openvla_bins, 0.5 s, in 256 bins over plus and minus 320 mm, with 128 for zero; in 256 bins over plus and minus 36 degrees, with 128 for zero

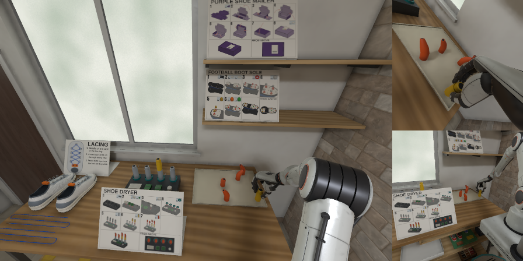R 398 389 895, 0 89 46, -38 -43 82, 28, tips 21 41 176, 34 89 178, 9 91 178, -14 58 86, -30 57 77. Base. Camera 854, 0 -89 -46

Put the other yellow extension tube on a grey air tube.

84 102 127 128 130 129 23 128 130 127 128 127 128 128 127 128 128 129 126 128 128 127 128 128 128
